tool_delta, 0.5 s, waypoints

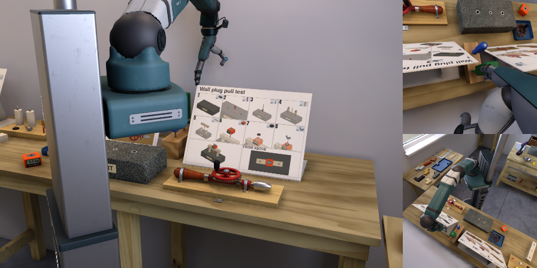R 69 244 1517, 58 78 21, -76 62 -21, 96, tips 17 25 106, 26 144 97, 5 147 107. Base. Camera 557, 0 32 95, 100 0 0

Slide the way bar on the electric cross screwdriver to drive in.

R504560572500498496499t501500500i500500501m500507495 B500500500
